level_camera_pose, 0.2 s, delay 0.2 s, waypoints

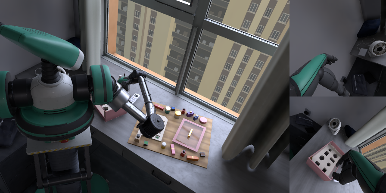R -10 1028 1154, 1 100 0, -73 1 68, 9, tips 15 30 124, 15 64 126, 6 44 74, -10 40 66, -21 39 59. L -704 780 1109, 1 100 0, 44 0 -90, 96, tips 15 12 123, 21 -106 124, 4 -106 125, -13 -107 122, -28 -104 102. Base. Camera 2046, 8 67 74, 99 -13 0
R497757539501600500427501568009t500500500i500500500m500500500r500500500l500500500 L324695527501600500544500410096t500500500i500500500m500500500r500500500l500500500 B500500500

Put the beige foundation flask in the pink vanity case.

R499757538501600500426500568009t500499500r500499498 L326694527500600500543500410096 B456457416
